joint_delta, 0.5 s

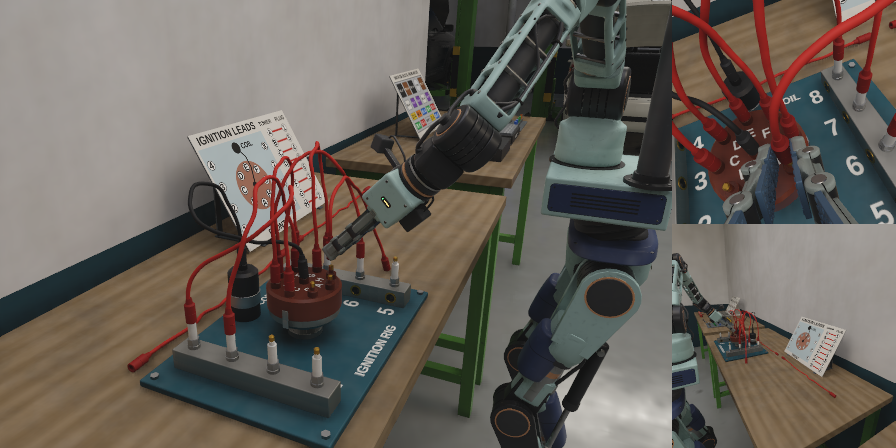R joints -84 50 -15 86 -46 50 115, 382 518 987, 70 -10 -71, -14 -99 -1, 14. Torso joints 417. Base. Camera 53 1239 1328, 39 -85 -36, -91 -42 0

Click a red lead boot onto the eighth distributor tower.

R501509499501499492507486
